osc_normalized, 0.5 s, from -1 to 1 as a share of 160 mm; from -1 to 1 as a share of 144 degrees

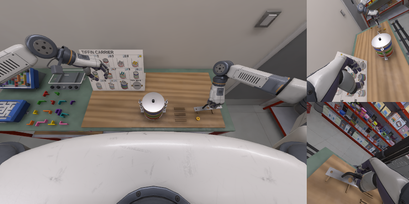R 388 -360 150, 0 0 -100, -100 1 0, 0, tips 16 41 122, 23 52 124, 6 51 123, -10 41 57, -22 41 52. L 467 271 305, -1 -1 -100, -47 88 -1, 28, tips 15 -25 124, 24 -68 125, 6 -69 125, -10 -40 66, -22 -40 59. Base. Head 0 63. Camera 113 -1 719, 45 0 -89, 0 -100 0

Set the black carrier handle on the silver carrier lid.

[-0.144, 0.572, 0.394, 0.004, 0.002, 0.000, 1.00, 0.000, 0.000, 0.000, 0.000, 0.000, 0.000, -0.001, -0.008, -0.003, -0.005, 0.013, -0.009, -0.001, 0.003, -0.008, 0.000, 0.000, 0.000, 0.000, 0.000, 0.000, 0.40, 0.000, 0.000, 0.000, 0.000, 0.000, 0.000, 0.000, 0.000, 0.000, 0.000, 0.000, 0.000, 0.000, 0.000, 0.000, 0.000, 0.000, 0.000, 0.000, 0.000]
